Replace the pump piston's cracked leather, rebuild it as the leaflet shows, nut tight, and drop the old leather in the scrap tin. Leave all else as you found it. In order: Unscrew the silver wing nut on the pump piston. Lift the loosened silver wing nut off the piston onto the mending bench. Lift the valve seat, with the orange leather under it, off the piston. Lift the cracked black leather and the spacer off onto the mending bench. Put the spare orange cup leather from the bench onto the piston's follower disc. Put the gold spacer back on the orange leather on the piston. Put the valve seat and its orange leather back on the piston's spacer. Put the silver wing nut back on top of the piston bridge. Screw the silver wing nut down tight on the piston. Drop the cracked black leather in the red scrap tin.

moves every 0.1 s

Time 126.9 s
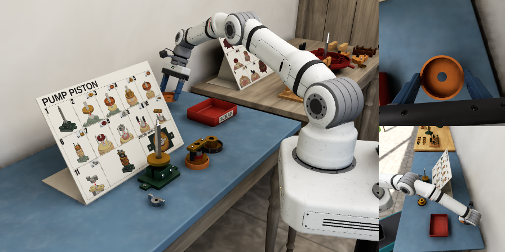C525 R477651629470591470430500572074e540569570

hold
R504490492500499500500
R509480482
R516473467501498500500
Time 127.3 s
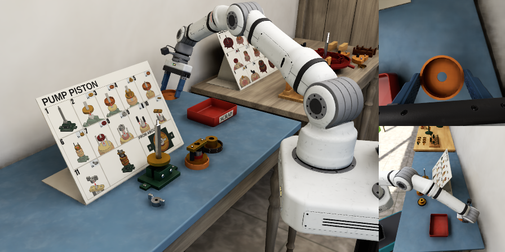C525 R480645624470591470429500571074e541561568

R522474456500498500500
R525476449500498500500
R526478446499498500500
R526479444499497499500
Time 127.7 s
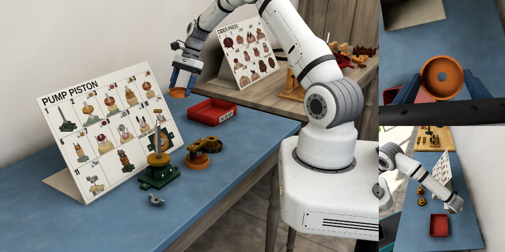C525 R490635602470591470428499569074e548535554

R525480443499497499500
R521480441
R516480440499497500500
R510481439
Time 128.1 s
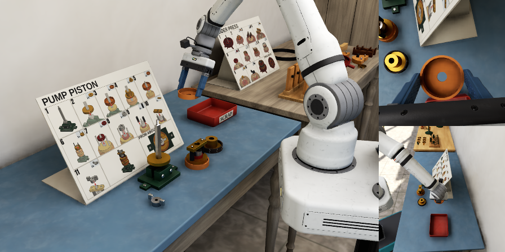C525 R498627576471591469425499566074e555517537

R505481439500497499500
R499480439500497499500
R493481438499497500500
R488482439
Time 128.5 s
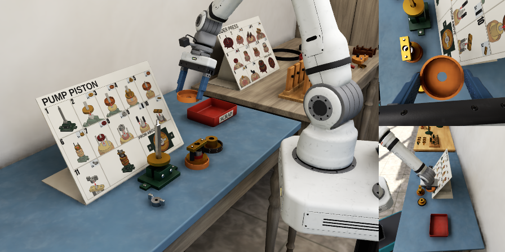C525 R497619550473591468423499564074e561506519

R483482440499498500500
R479482441499497500500
R476483442499497500500
R474485442499498500500
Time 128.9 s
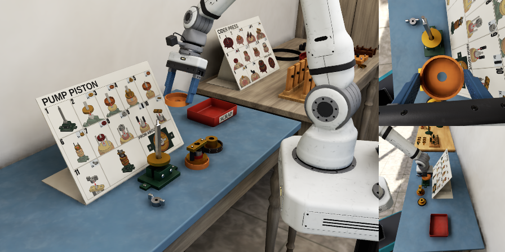C525 R488612524475591467421500561074e564501504

R474487442499498501500
R475491445499498501500
R478495451499498500500
R483504465
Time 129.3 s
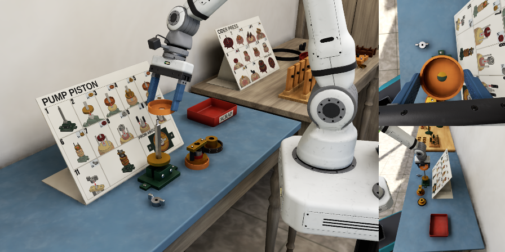C525 R479609502475591466419500559074e564500497

R489512479499499500500
R495516491
R498518498
R499523500
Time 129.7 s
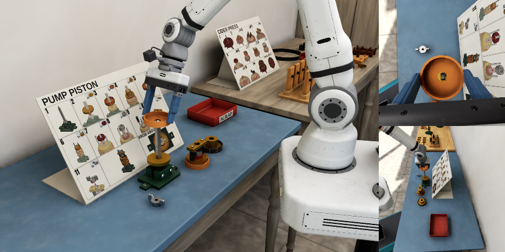C525 R477616499476591465419500558074e559502497

R499528500
R500535500
R500541500
R499542500
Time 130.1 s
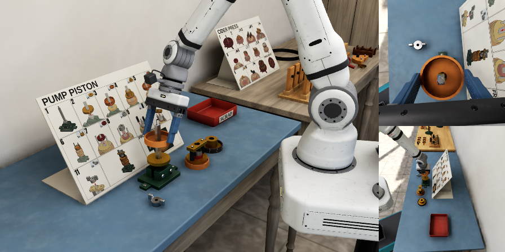C525 R477632499476591465419501558074e548506500

R500539500
R500529500
R500519500
R500509500
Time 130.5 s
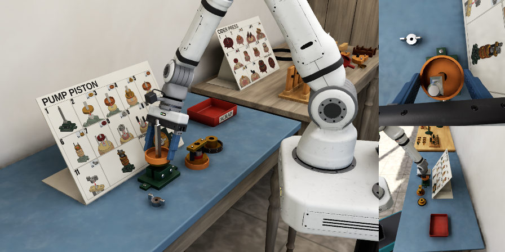C525 R477643499476590465419500558074e539511504

hold
hold
R500501500501500500514
R500500500501500500516
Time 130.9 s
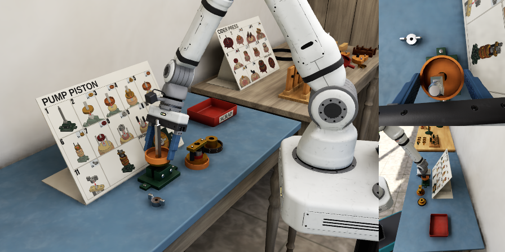C525 R477643499476591466419500558074e539511504

hold
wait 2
R500499500
hold
hold
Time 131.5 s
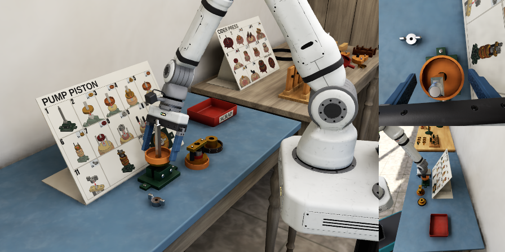C525 R477643499476591466419500558090e539511503

R507491508500500500465
R515483517
R527483531
R536488542
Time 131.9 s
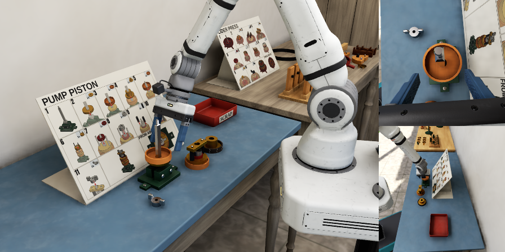C525 R483638506475591466419500558073e546508505

R541493548
R543496549
R543500550
R543504550
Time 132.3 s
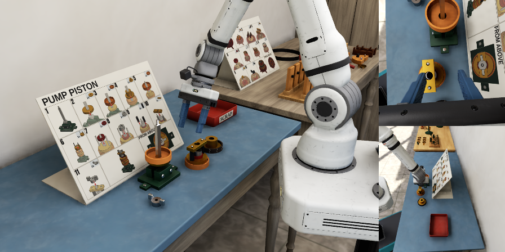C525 R501636527475590466419500558055e556506514

R541513546
R535520540
R523525527
R512524514
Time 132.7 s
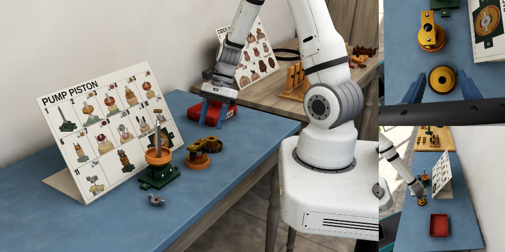C525 R516643544475590465419500558055e559510527

R504516505
hold
hold
hold
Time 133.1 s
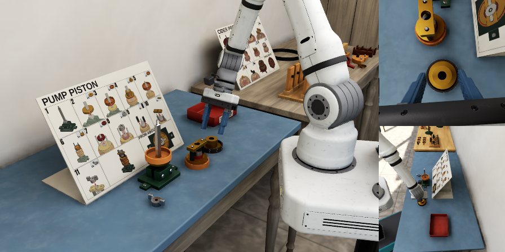C525 R517647545475591466419500558055e557512530

R500510500
R500520500
R500522500
R500519500
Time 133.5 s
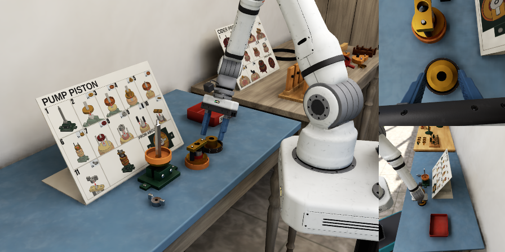C525 R517654545476591466419500558055e554515534

R501511499
hold
hold
R500500500500500500473
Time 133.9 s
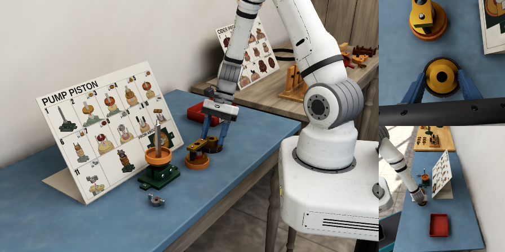C525 R517656545476591466419500558055e552517536

hold
hold
hold
hold
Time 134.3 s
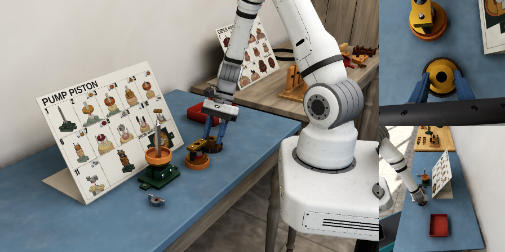C525 R517657545476591466419500558040e552517536

hold
hold
hold
R500491500
R500482500
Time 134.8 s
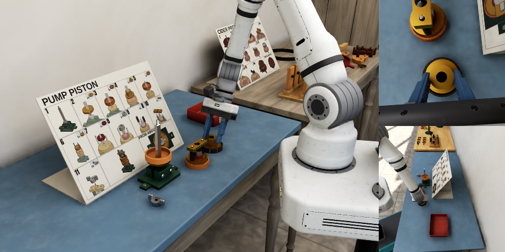C525 R517654545476591466419500558040e553517535

R501476500
R501475500
R500483500
hold
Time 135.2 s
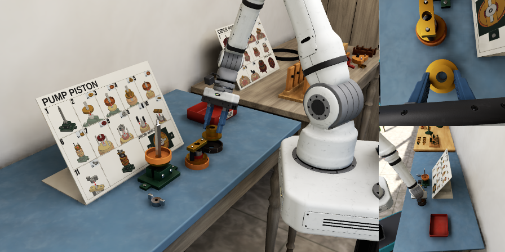C525 R517646545476591466419500558040e557511529

hold
hold
R498485497
R493470492
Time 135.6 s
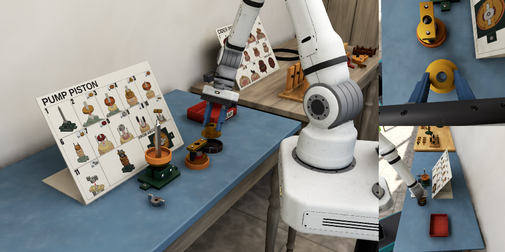C525 R516643544476591466419500558040e558510528

R484460481
R475457471
R468457463
R465460459
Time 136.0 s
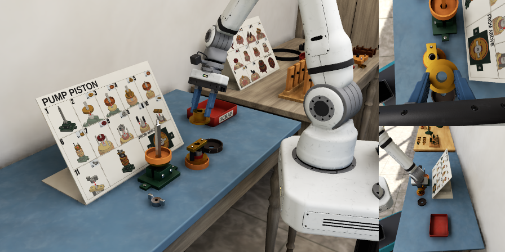C525 R507627533476591466419500558040e564503511

R463464457499500501500
R462466456
R461468455
R462471456
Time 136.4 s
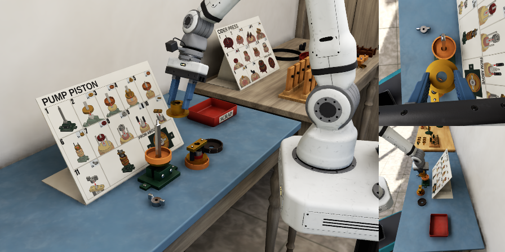C525 R488611512476591466419500558040e567500499

R465478460
R470486466
R480499478
R490510490
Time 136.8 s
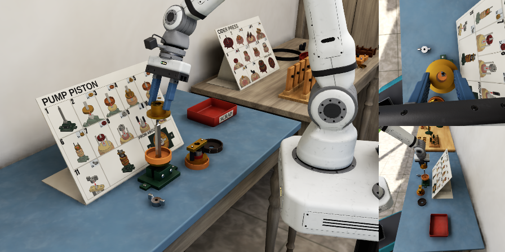C525 R478608499476591466419500558040e564500495

R496516497
R499519500
R500525501
R501533501
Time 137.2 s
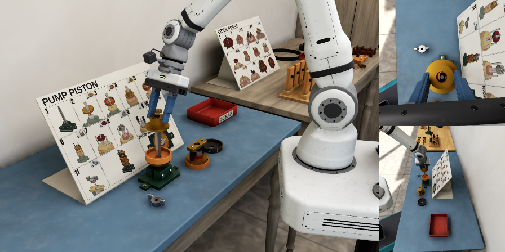C525 R477618499475591466419500558040e558502497

R500540500
R500541500
R500535500
R500526500
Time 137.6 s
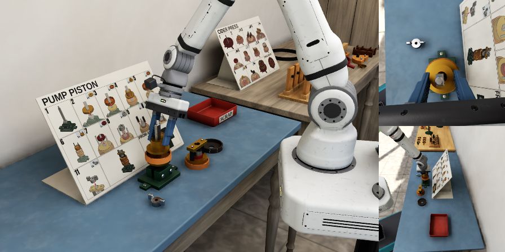C525 R477635499476591466419500558040e546507501

R500518500
R500514500
R500507500
hold
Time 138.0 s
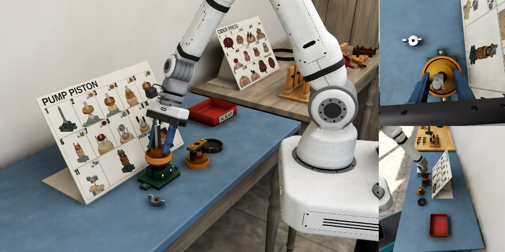C525 R477640499475591466419500558040e541510503

hold
R500501500500500500514
R500500500500500500515
R500499500
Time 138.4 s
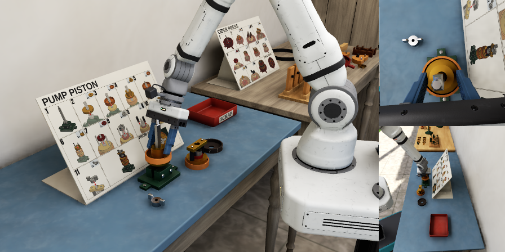C525 R477640499475591466419500558054e541510503

hold
hold
hold
hold
R506491503500500500535
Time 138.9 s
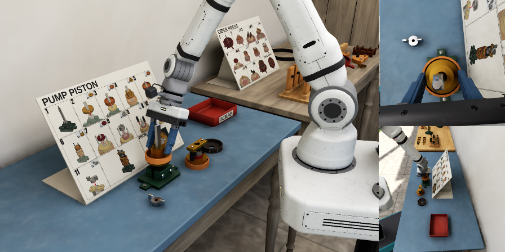C525 R477639499476591466419500558055e542510503

R513482509
R525478518
R535482527
R542488532
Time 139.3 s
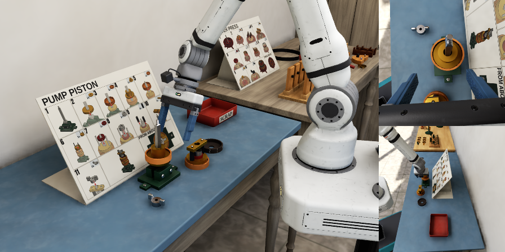C525 R489631508475590465419500558089e553504503

R544495533
R538507528500501499500
R528518521
R516524512
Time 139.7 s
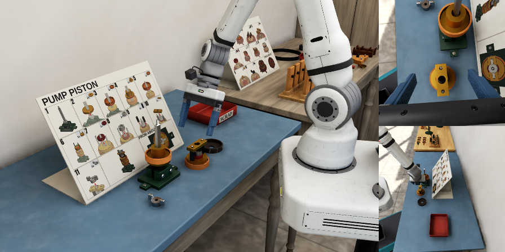C525 R504635519475590465419500559090e559503508

R508522506501500500500
R503513502
hold
hold
R500500500
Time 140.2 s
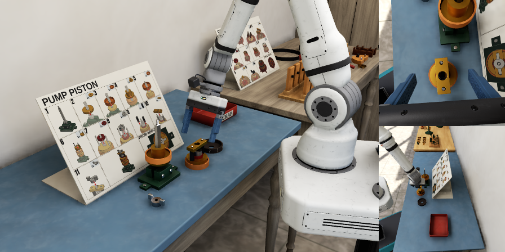C525 R505640520475591466419500559090e556505512

R500503500
R500515500500499500500
R500528500500498500500
R499535500
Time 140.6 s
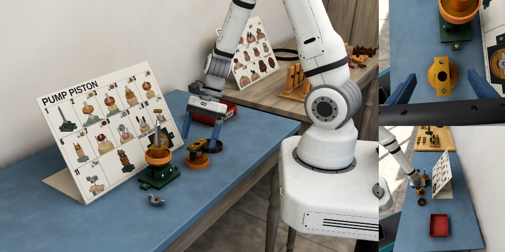C525 R505646520475591466418500558090e551509516

R499535500500499500500
R500531500
R501526501
R501515500
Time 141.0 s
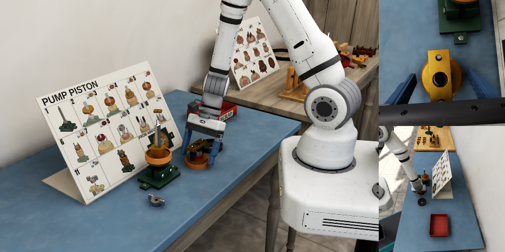C525 R505660520476591465418500557090e540517524

hold
hold
R500499500500500500473
hold
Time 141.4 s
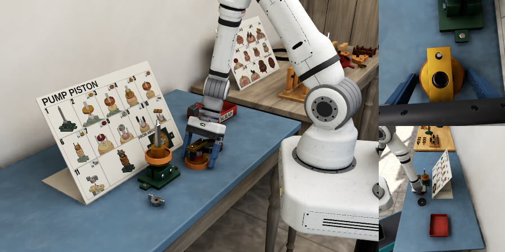C525 R505661520476591465418500557088e539518525

hold
hold
hold
hold
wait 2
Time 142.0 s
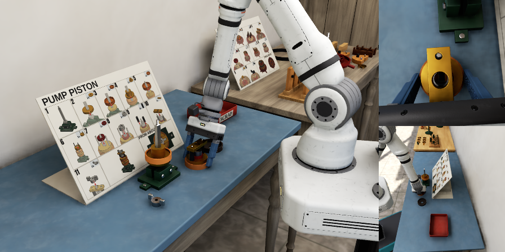C525 R505661520476591465418500557074e539518525

R500492500
R500483500
R501475500
R501472500
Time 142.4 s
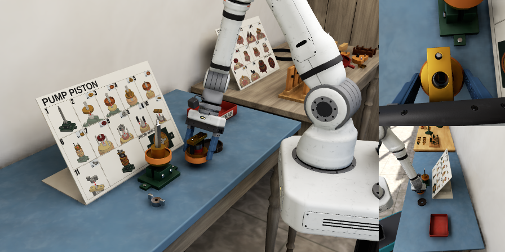C525 R505655520476591466418500557074e544514521

R500481500
R500492500
hold
hold
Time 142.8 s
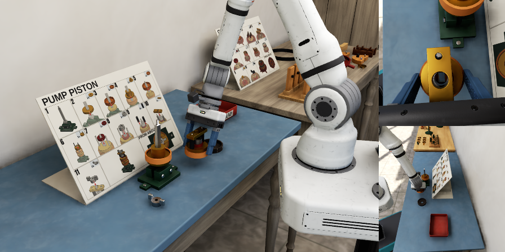C525 R505651520476591465418500557074e547511519

R500484500
R499470500
R498460498
R496456496
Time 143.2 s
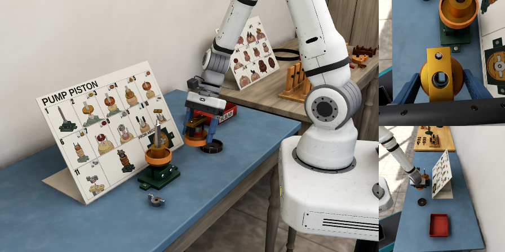C525 R504638519476591466418500557074e555506512

R492455493499499500500
R489455491
R484458488
R480462485
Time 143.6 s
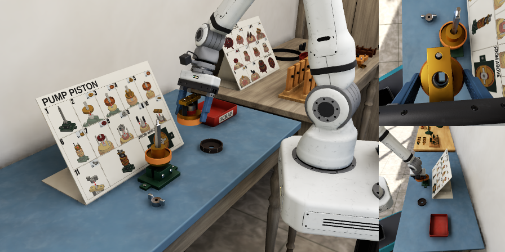C525 R499622516476591465417500556074e566500502

R475468481
R471473478
R468478476500499501500
R467483476
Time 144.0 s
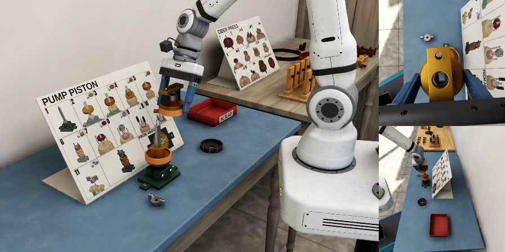C525 R485610505477591466417500556074e567499497

R471492479
R478501483
R488510491
R496515497
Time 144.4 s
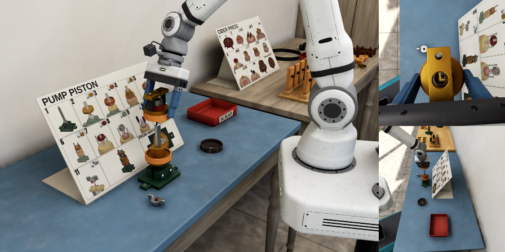C525 R477612499476591465417500556074e561501496

R500518501
R501520501
R501523501
R500525500
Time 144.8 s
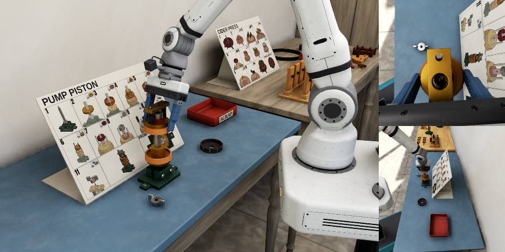C525 R477623499476591465417500556074e555503498

R500527500
R501526500
R501521501
R501515501
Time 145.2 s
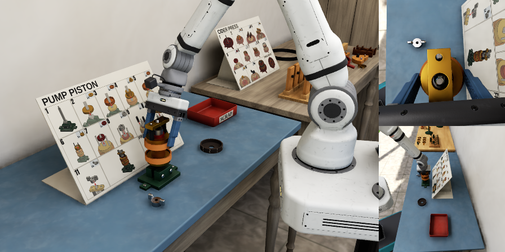C525 R477634499476591465417500556074e546507501

R501507500
hold
hold
R500501499500500499514
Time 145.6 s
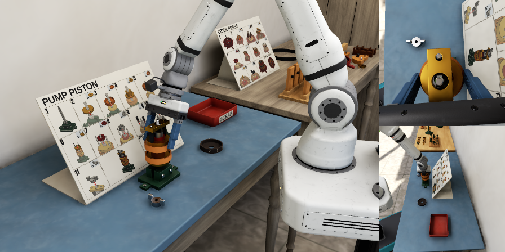C525 R477635499476591465417500556074e545508502

R500500499500500500516
hold
R501499500
hold
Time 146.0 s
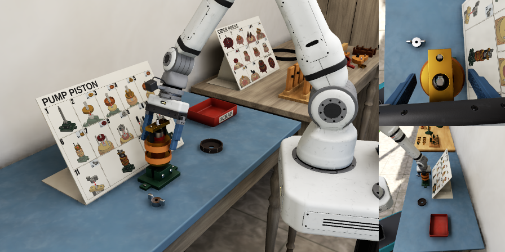C525 R477635499476591465417500556090e545508502

hold
hold
R500487499501500499482
R500473498502500498500
R501459492504501497500
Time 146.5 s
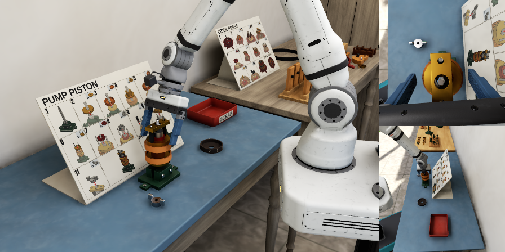C525 R477629499477591466417500556085e549505500

R500451485505501496500
R500450474506501496500
R501454466506501496500
R501465463505501496500
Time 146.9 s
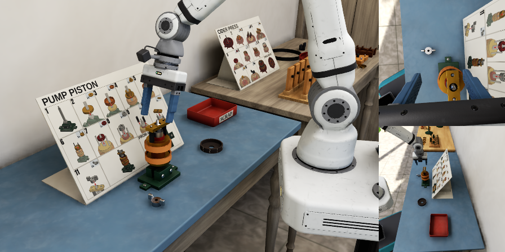C525 R477608488482595475418500557072e564500491

R500479463505501496500
R500501467505501496500
R500521472506501495500
R500540479507501494500
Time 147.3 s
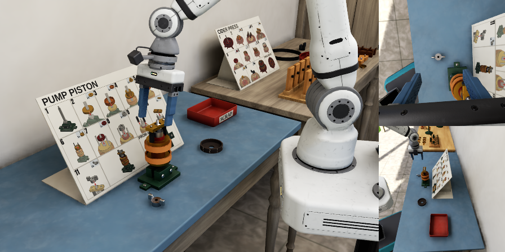C525 R477607474488598484419500558072e563500486

R499552485507501495500
R500558490506501495500
R501559493506501496500
R500557496505501496500
